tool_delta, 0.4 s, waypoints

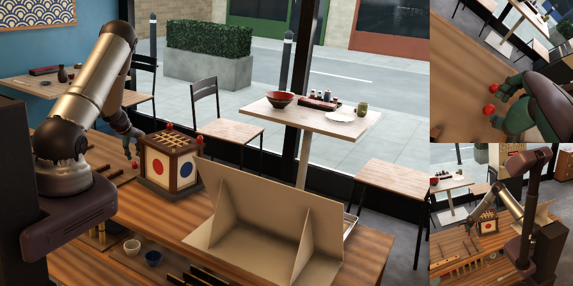R -274 672 1428, 0 100 0, 62 0 79, 29, tips 15 25 124, 24 69 125, 6 69 125, -10 40 66, -22 39 59. Base. Camera 1580, 2 39 92, 100 -5 0

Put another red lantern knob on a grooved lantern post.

R501499528500500500501t500500500i500500500m500500500r500500500l500500500
